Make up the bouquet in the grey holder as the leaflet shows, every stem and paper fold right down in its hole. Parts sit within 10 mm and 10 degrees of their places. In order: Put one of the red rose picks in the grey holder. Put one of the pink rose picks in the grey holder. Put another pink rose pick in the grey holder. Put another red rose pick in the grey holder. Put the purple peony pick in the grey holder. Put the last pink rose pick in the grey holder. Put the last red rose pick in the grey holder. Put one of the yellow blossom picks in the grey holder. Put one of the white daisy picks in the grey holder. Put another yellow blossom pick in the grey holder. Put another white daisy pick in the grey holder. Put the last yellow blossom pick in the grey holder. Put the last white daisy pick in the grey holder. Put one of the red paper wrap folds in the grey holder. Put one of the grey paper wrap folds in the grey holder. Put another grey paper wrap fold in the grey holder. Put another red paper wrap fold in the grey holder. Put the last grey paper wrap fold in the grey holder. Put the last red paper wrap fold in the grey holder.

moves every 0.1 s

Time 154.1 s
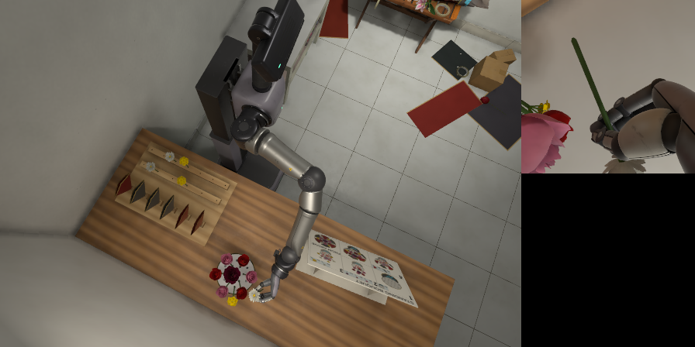C576 R495795210406510469533523408000t512540603i517544605m503542605r489542602e543742305

R495522505
hold
hold
hold
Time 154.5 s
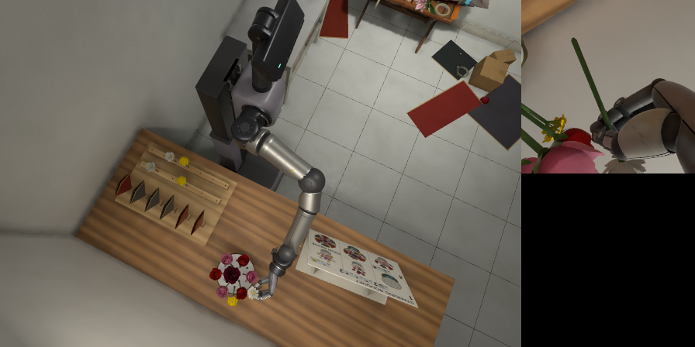C576 R494800211406510468534524409000t512540603i517544605m503542605r489542602e544747306

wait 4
R499499501
hold
hold
R498505503
R496511505
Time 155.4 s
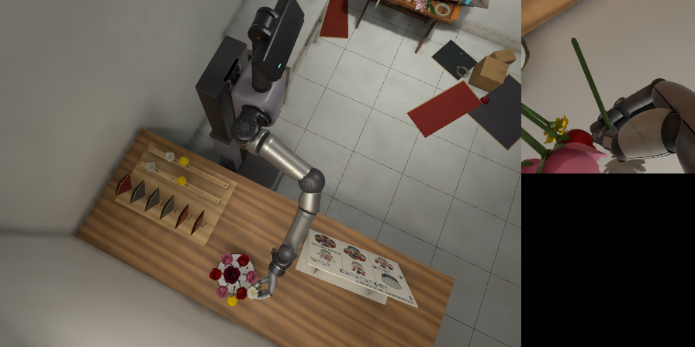C576 R494801211406510468534524409000t512540603i517544605m503542605r489542602e544747306

R495515506
R494516506
R494513506
R495510505
